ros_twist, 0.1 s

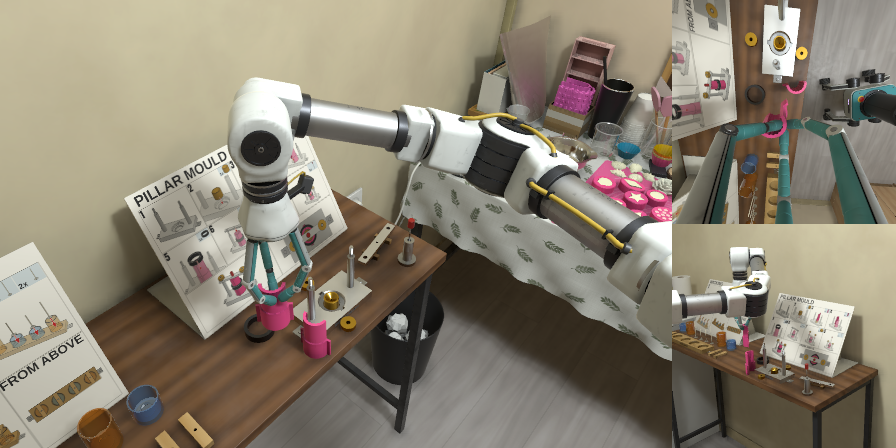R 602 -217 185, 0 1 -100, -76 65 1, 4, tips 0 -8 200, 7 4 200, -7 4 200. Base. Camera 279 223 798, 34 -68 -65, -90 -45 0

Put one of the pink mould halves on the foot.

twist: {linear: {x: -0.009, y: -0.095, z: 0.043}, angular: {x: -0.01, y: 0.00, z: 1.22}}
gripper: {position: 0.000}
thumb: {thumb_x: 0.000, thumb_y: 0.000, thumb_z: 0.000}
index: {index_x: 0.000, index_y: 0.000, index_z: 0.000}
middle: {middle_x: 0.000, middle_y: 0.000, middle_z: 0.000}
cmd_vel: {linear: {x: 0.000, y: 0.000}, angular: {z: 0.00}}
